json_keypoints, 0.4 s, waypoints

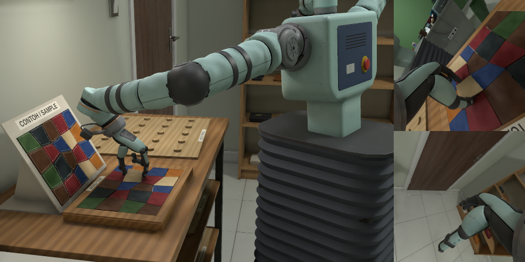R 360 -376 275, 0 0 -100, 91 -42 0, 81, tips 13 -10 103, 18 89 104, 3 90 105. L 261 532 38, 6 -5 -100, 83 55 2, 24, tips 13 -13 104, 13 -63 106, 6 -37 54. Base. Camera -563 1214 486, 64 -71 -30, -74 -67 0
{"right": {"points": [359.6, -375.8, 395.0, 314.3, -354.4, 274.9, 405.6, -396.8, 275.0], "thumb": [12.6, -10.4, 103.3], "index": [17.8, 89.0, 104.3], "middle": [3.4, 89.6, 105.3]}, "left": {"points": [254.5, 537.9, 158.0, 279.9, 544.6, 38.8, 243.0, 520.0, 37.8], "thumb": [13.0, -12.8, 104.3], "index": [13.0, -62.7, 105.6], "middle": [5.6, -36.7, 54.4]}, "base": [0.0, 0.0, 0.000]}

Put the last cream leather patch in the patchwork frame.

{"right": {"points": [360.0, -376.7, 394.5, 314.7, -355.2, 274.5, 405.9, -397.6, 274.6]}, "left": {"points": [254.9, 538.0, 157.7, 280.8, 545.1, 38.6, 242.6, 519.7, 37.6], "thumb": [13.2, -11.1, 104.5], "index": [13.0, -63.7, 105.6], "middle": [5.5, -36.7, 55.0]}, "base": [-0.1, 0.4, -0.001]}
